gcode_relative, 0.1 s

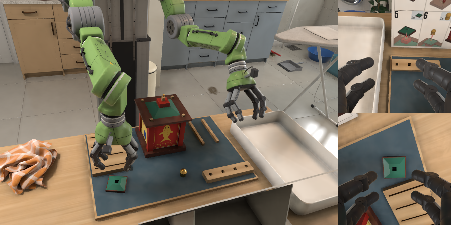R 618 -159 113, 0 0 -100, -34 -94 0, 50, tips 18 -33 146, 18 33 147, -18 33 147, -18 -33 146. L 593 279 183, 71 0 -70, 0 -100 0, 61, tips 18 38 146, 18 -38 146, -18 -39 146, -18 39 146. Base. Camera 1150 -233 679, -75 31 -59, 33 94 8

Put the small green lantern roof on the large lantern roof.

T1 G91 G1 X-0.1 Y-0.1 Z-5.8 A0.0 B0.0 C0.0 S50.5
T2 G91 G1 X-0.6 Y0.1 Z-5.8 A0.0 B0.0 C0.0 S61.1
